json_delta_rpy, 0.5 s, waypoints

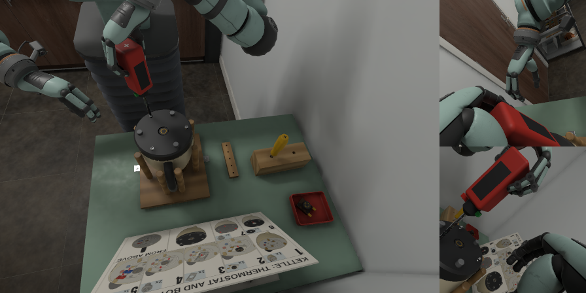R 405 -70 306, 24 34 -91, 52 75 42, 42, tips 13 12 105, 18 67 105, 4 66 105. L 354 44 389, -2 1 -100, -65 76 2, 36, tips 10 -12 104, 18 -60 105, 2 -60 105. Base. Camera 740 130 693, -47 17 -87, 19 98 8

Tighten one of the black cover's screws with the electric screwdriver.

{"right": {"position": {"x": 0.5, "y": 0.2, "z": -0.2}, "thumb": {"thumb_x": -0.1, "thumb_y": 0.1, "thumb_z": 0.0}, "index": {"index_x": 0.0, "index_y": -0.4, "index_z": 0.0}, "middle": {"middle_x": 0.0, "middle_y": 0.1, "middle_z": 0.0}}, "left": {"position": {"x": -0.5, "y": -0.3, "z": -5.4}, "rotation": {"roll": 0.0, "pitch": 0.1, "yaw": -0.3}, "grip": 0.25, "thumb": {"thumb_x": 2.3, "thumb_y": -35.8, "thumb_z": -10.8}, "index": {"index_x": -0.4, "index_y": 22.2, "index_z": -7.7}, "middle": {"middle_x": 0.7, "middle_y": 9.2, "middle_z": -2.2}}, "base": {"forward": 0.2, "left": 0.1, "turn_left": 0.0}}
